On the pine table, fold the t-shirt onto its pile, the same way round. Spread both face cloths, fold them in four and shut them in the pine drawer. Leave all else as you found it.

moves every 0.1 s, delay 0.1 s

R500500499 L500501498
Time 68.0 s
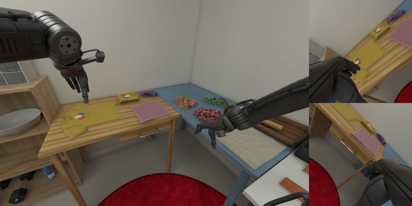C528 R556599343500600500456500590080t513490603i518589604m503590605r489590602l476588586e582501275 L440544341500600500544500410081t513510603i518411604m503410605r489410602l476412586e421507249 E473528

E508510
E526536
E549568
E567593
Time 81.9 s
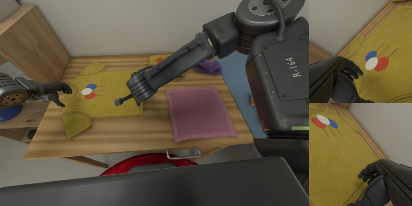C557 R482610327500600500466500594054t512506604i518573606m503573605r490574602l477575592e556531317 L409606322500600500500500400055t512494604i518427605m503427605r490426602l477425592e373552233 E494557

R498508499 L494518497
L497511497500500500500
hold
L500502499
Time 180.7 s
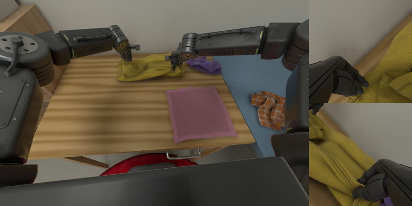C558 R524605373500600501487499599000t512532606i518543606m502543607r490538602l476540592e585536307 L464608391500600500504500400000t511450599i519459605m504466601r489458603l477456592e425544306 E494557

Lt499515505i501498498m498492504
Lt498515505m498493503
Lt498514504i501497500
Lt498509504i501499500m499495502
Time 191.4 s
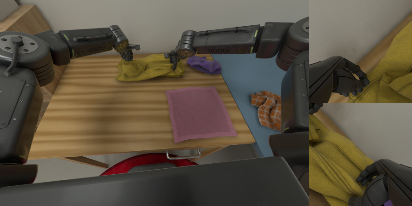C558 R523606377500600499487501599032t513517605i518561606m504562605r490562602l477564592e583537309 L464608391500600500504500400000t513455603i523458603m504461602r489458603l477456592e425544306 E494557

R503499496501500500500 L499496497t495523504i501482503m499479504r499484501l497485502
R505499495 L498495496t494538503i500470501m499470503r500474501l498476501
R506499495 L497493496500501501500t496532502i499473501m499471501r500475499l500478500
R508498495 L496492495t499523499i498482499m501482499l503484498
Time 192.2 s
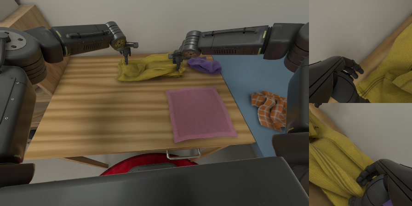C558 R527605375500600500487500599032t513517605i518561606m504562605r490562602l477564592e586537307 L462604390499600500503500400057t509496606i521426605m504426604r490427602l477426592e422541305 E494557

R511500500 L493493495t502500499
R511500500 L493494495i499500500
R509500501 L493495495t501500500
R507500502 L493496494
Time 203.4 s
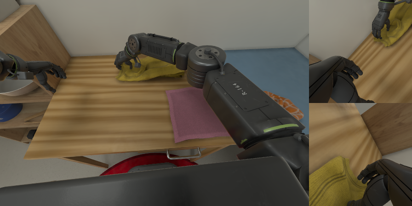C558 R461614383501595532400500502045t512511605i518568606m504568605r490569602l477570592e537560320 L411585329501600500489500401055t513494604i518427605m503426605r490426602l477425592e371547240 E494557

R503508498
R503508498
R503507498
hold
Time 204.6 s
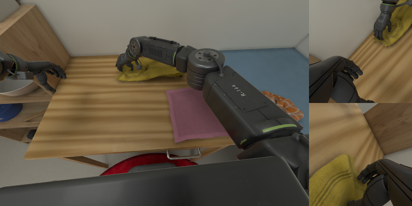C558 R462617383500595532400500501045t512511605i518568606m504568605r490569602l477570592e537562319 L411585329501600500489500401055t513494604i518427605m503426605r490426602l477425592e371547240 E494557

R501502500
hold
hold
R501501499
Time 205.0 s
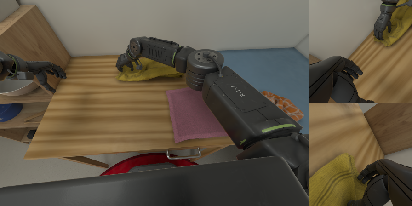C558 R462617383500595532400500501045t512511605i518568606m504568605r490569602l477570592e536563319 L411585329501600500489500401055t513494604i518427605m503426605r490426602l477425592e371547240 E494557

R501502499
hold
L501500499
hold
hold
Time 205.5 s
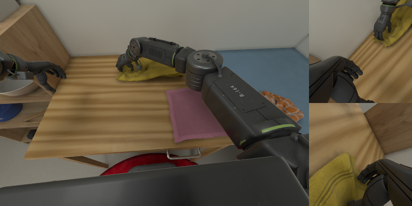C558 R462618384501595532400500501045t512511605i518568606m504568605r490569602l477570592e536563319 L411585329501600500489500401055t513494604i518427605m503426605r490426602l477425592e371547241 E494557

R501501499
R501502499
Rt501500499
R501502500
R502502500
hold
R501502499
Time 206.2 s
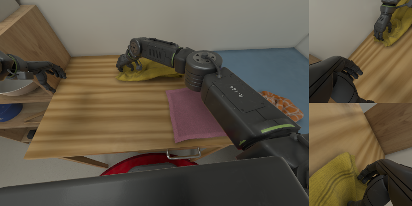C558 R462618384501595532400500501045t513510604i518568606m504568605r490569602l477570592e535563319 L411585329501600500489500401055t513494604i518427605m503426605r490426602l477425592e371547241 E494557

R501502499t500500501
hold
hold
hold
hold
R502503500
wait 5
Rt500505500i500495500m500495500r500495500l500495500
R503502500
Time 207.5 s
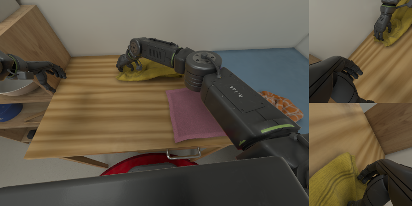C558 R462618384501595532400500501045t512511604i518568606m504568605r490569602l477570592e535563319 L411585330501600500489500401055t513494604i518427605m503426605r490426602l477425592e371547241 E494557

Ri500495500m500495500r500495500
R504503499t501505500i500494500m500495500r500495500l500496500
R504503499i500494499m500495500r500495500l500495500
R504503499t501504500i500493499m500495500r500495500
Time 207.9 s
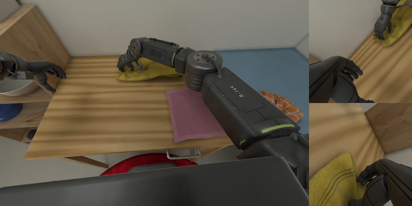C558 R463618384501595532400500501035t512514604i518561606m504562605r490562602l477564592e536563319 L411585330501600500489500401055t513494604i518427605m503426605r490426602l477425592e371547241 E494557

R504503499t501504500i500494500m500495500r500495500l500495500
R504503500t501505500m500495500r500495500l500495500
R504502500i500496500m500495500r500495500l500495500
R505502500t502505500i500494500m500495500r500495500l500495500
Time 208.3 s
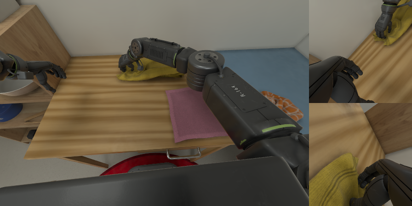C558 R463618384501595532400500501025t511517604i518555606m504556605r490556602l477557592e537563320 L411585330501600500489500401055t513494604i518427605m503426605r490426602l477425592e371547241 E494557

Rt501505500i500494500m500495500r500495500l500495500
R505503500t501505500i500494500m500495500r500495500l500494500
R504503499t501505500i500493499m500495500r500495500l500494500
R504503499t501506500i500493499m500495500r500495500l500494500
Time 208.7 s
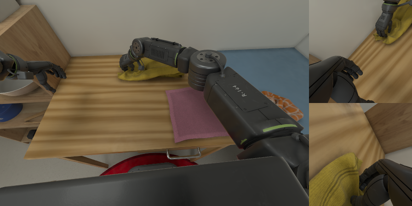C558 R464618384501595532400500501016t511521604i518549606m504550605r490550602l476551592e538563320 L411585330501600500489500401055t513494604i518427605m503426605r490426602l477425592e371547241 E494557

R504503499t501506500i500494500m500495500r500495500l501494500
R505503500t502506500i500494500m500495500r500495500l501494500
Rt502507500i500493499m500495500r500495500l501494500
Rt502507500i500493498m500494500r500495500l500495500
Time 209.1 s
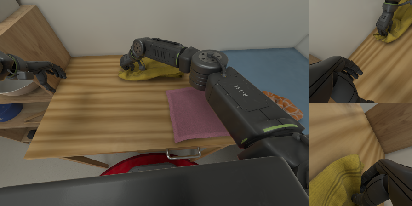C558 R465618384500595532400500501008t511525605i518545606m504545606r490545602l477545592e539563320 L411585330501600500489500401055t513494604i518427605m503426605r490426602l477425592e371547241 E494557

Rt502508500m500494500r500495500
Rt502511497i499494497m500497498
Rt504527489i498485493m501493495
Rt507539479i496478488m501489493
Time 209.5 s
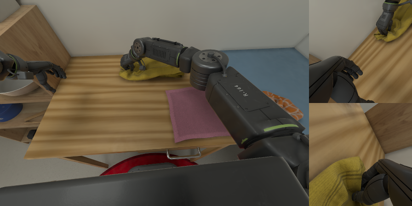C558 R465618384500595532400500501002t511527606i518542606m503541607r489539603l477540592e540563320 L411585330501600500489500401055t513494604i518427605m503426605r490426602l477425592e371547241 E494557

Rt508541476i496476487m501487493
hold
hold
hold
Rm502486492
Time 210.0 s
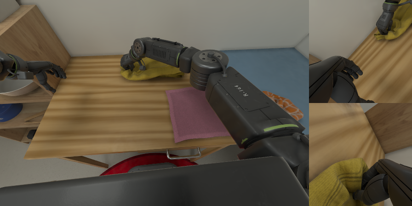C558 R466618384500595532400500501000t511529605i519541605m503542606r489539603l477540592e540563320 L411585330501600500489500401055t513494604i518427605m503426605r490426602l477425592e371547241 E494557

R502503499
R502501499
R502499499
R503497499t508541476
R503493499
R504490499
R504487499
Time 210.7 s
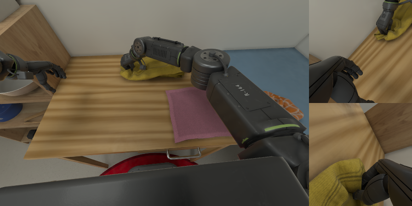C558 R466617384500595532400500501000t511529605i519541605m502542607r489539603l477540592e541562320 L411585329501600500489500401055t513494604i518427605m503426605r490426602l477425592e371547240 E494557

R505486499
R505485499
R506485500
R506485500
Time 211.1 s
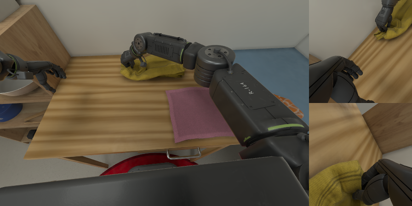C558 R467613384500595532400500501000t511529605i519541605m502542607r489539603l477540592e543560321 L411585329501600500489500401055t513494604i518427605m503426605r490426602l477425592e371547240 E494557

R507486500
R507486500500499501500
R507486499
R508485499500499502500
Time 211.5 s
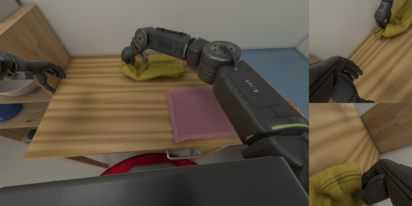C558 R469608384500595532400500501000t511529605i519540605m502542607r489539603l477540592e545557321 L411585329501600500489500401055t513494604i518427605m503426605r490426602l477425592e371547240 E494557

R509486500500499502500
R510486500500499502500
R510487500500499502500
R510487500500499502500
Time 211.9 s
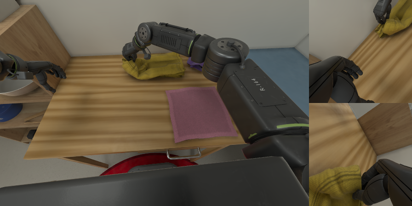C558 R471603384498595532400498500000t511529605i519540605m502542607r489539603l477540592e549556322 L411585329501600500489500401055t513494604i518427605m503426605r490426602l477425592e371547240 E494557

R510488500500499502500
R511488500500499502500
R511489500e509492500
R511490500500499502500
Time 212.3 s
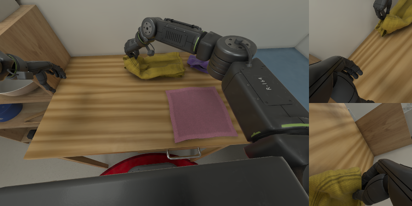C558 R474599385495595532400496499000t511529605i519540605m502542607r489539603l477540592e553554322 L411585329501600500489500401055t513494604i518427605m503426605r490426602l477425592e371547240 E494557

R512491500
R513491500500499502500
R513491500500499502500
R514491501501499502500
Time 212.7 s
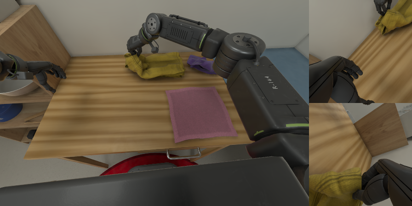C558 R477596385493594532400494497000t511529605i519540605m502542607r489539603l477540592e556553322 L411585329501600500489500401055t513494604i518427605m503426605r490426602l477425592e371547240 E494557

R514492501501499502500
R515492501501500502500
R515493500501500502500
R516493500501500503500
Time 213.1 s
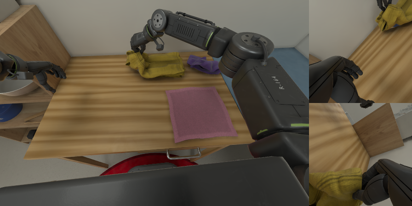C558 R482593386491594533400492496000t511529605i519540605m502542607r489539603l477540592e561552321 L411585329501600500489500401055t513494604i518427605m503426605r490426602l477425592e371547240 E494557

R514494500
R513496501500499502500
R510497500
R508498500500500501500
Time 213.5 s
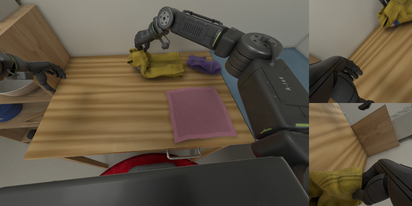C558 R485591386489593534401489496000t511529605i519540605m502542607r489539603l477540592e565553321 L411585329501600500489500401055t513494604i518427605m503426605r490426602l477425592e371547240 E494557

R506499499
hold
hold
hold
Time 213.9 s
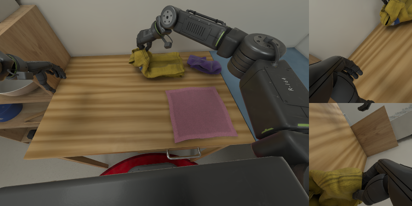C558 R488590386488593534401488496000t511529605i519541605m502542607r489539603l477540592e567553320 L411585329501600500489500401055t513494604i518427605m503426605r490426602l477425592e371547240 E494557

hold
R503500499500500501500
R505499499
R508498500501500503500
R510498500501499503500
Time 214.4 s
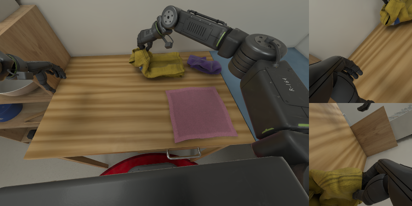C558 R488590386487593534401488496000t511530605i519541605m502542607r489539603l477540592e567553320 L411585329501600500489500401055t513494604i518427605m503426605r490426602l477425592e371547240 E494557

R513498500501499505500
R515497500500499505500
R517497501500500506500e514504496
R518498501500500506500e514504496
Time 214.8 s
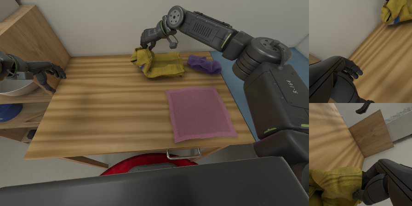C558 R492589387482592534402483495000t511530605i519541605m502542607r489539603l477540592e571555319 L411585329501600500489500401055t513494604i518427605m503426605r490426602l477425592e371547240 E494557

R518499501501500506500e514506496
R518499501501499507500e513508496
R518500501500499507500e512507496
R517501501500499507500
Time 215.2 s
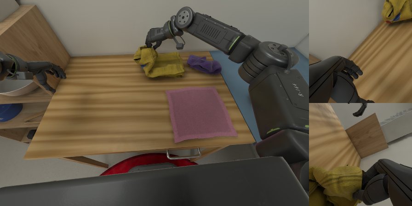C557 R497585386476591535403477495000t511530605i519541605m502542607r489539603l477540592e576554316 L411582328501600500489500401055t513494604i518427605m503426605r490426602l477425592e371544238 E494557

R517501501500499507500
R517502501500499507500
R518503501500499507500
R518504501500499507500
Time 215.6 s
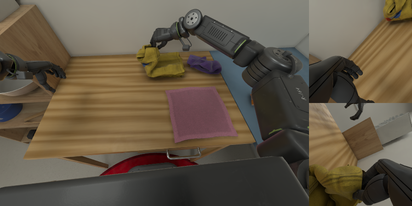C558 R500586385468588535405468494000t511530605i519541605m502542607r489539603l477540592e577557312 L408582327501600500488500401055t513494604i518427605m503426605r490426602l477425592e367544238 E494557

R517506501500499508500
R517507501500499508500
R517508501499499508500
R516509501499499508500
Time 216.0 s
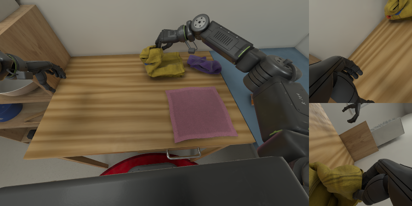C558 R505587385461586534408461493000t511530605i519541605m502543607r489539603l477540592e580562310 L408582327501600500488500401055t513494604i518427605m503426605r490426602l477425592e367544238 E494557

R516509501500499508500
R515509501500500508500
R515509500500500507500t508540476
R514510500499500507500
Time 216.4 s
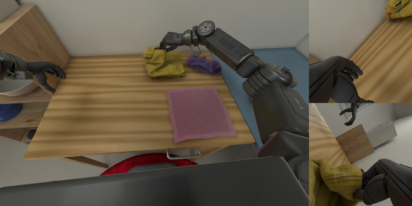C558 R510590386452581534413452493000t510530605i519541605m502543607r489539603l477540592e582567308 L408582327501600500488500401055t513494604i518427605m503426605r490426602l477425592e367544238 E494557

R513511500499500507500
R513512500499500507500
R511511500500500505500
R510510500500500505500
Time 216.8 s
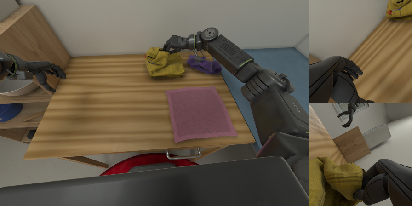C558 R514593386447578533416446493000t510530605i519541605m502543607r489539603l477540592e583571307 L408582327501600500488500401055t513494604i518427605m503426605r490426602l477425592e367544238 E494557

R507508500
R505506500500500503500
R503504500
hold
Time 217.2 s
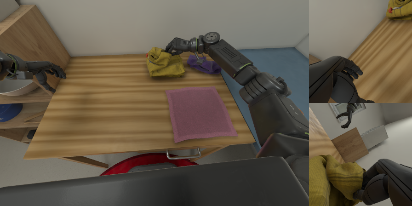C558 R516595386443575533419442493000t510530605i519541605m502543607r489539603l477540592e582573306 L408582327501600500488500401055t513494604i518427605m503426605r490426602l477425592e367544238 E494557

hold
hold
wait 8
L504500502500501501500t500495500i500504500m500503500r500504500l500502500
L508500506500503501500t500494500i500506500m500505500r500505500l500504500
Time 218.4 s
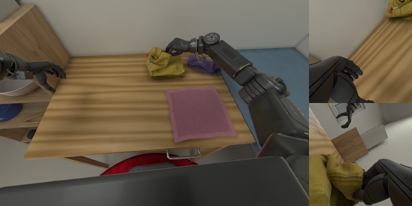C558 R516596386443575533419442493000t510530605i519541605m502543607r489539603l477540592e582574306 L408582327501600500488500401055t513494604i518427605m503426605r490426602l477425592e367544238 E494557

L513500512500504502500r500505500
L517500517501506503500t500496500i500504500m500505500r500505500l500504500
L523500522501508503500t500497500m500501500l500503500e507478531
L527500525501510504500t501485498i500508499m500504499
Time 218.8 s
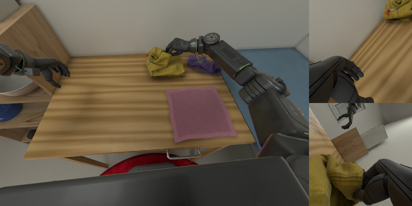C558 R516596386443575533419442493000t510530605i519541605m502543607r489539603l477540592e582574306 L412582331498600500483500401043t513488604i518433605m503432605r490432602l477430592e368542243 E494557

L529500527501511504500t500499500i500501500m500501500
L530500528501511504500t500489499i500506500m500504500
R501500498 L530500527502511503500t499507501i500497501m500500501
L530500527502511503500
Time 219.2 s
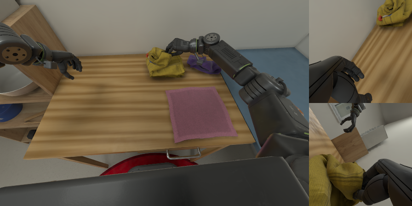C557 R519595388443575532419442492000t510530605i519541605m502543607r489539603l477540592e585573308 L423581340495600501474500403034t513482604i518437605m504434605r490434602l477432592e375534255 E494557

L530500526502512503500m500499500
L530500525501512502500
L530500524501513502500e520489532
L530501524501513501500e521491531
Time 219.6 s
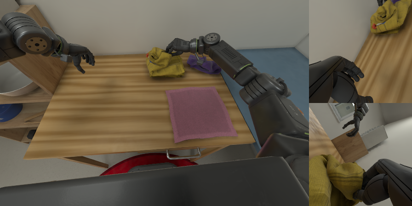C557 R519595388443575532419442492000t510530605i519541605m502543607r489539603l477540592e586573308 L434581350491600503460499408040t512487604i518435606m504434605r490434602l477432592e381530267 E494557

L530501523501513501500
L530501522502513500500
L530501521502513500500
L529502521503513499500
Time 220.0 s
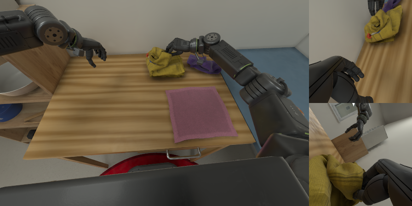C558 R516596386443575533419442493000t510530605i519541605m502543607r489539603l477540592e583574305 L441582357491599506446500416040t512487604i518435606m504434605r490434602l477432592e384528276 E494557

L529503520503514499500
L528504520504514499500
L528505519505514499500
L529506519505515498500e519508521
